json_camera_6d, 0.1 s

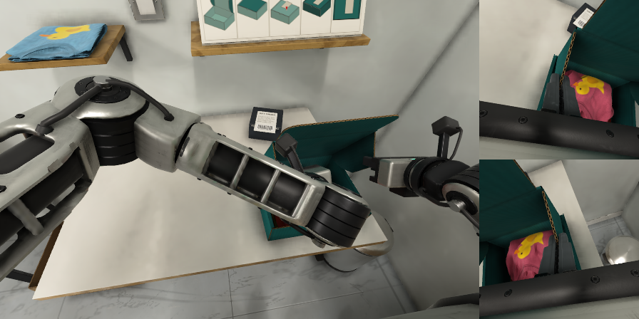R 302 4 471, -7 -18 98, 100 -2 7, 2. L 81 30 450, -16 -17 97, 97 -21 12, 3. Base. Head -8 50. Camera 1347, 0 -64 -77
{"right": {"position": [0.302, 0.004, 0.471], "rotation": [-0.003, -0.983, -0.182, 0.997, -0.016, 0.071], "gripper": 0.002}, "left": {"position": [0.081, 0.030, 0.450], "rotation": [-0.187, -0.962, -0.199, 0.970, -0.214, 0.120], "gripper": 0.003}, "base": [0.000, 0.000, 0.000], "head": [-0.139, 0.874]}

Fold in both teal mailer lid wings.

{"right": {"position": [0.305, 0.019, 0.474], "rotation": [-0.001, -0.967, -0.255, 0.996, -0.022, 0.083], "gripper": 0.003}, "left": {"position": [0.082, 0.045, 0.453], "rotation": [-0.168, -0.948, -0.272, 0.972, -0.205, 0.112], "gripper": 0.005}, "base": [0.000, 0.000, 0.000], "head": [-0.139, 0.874]}
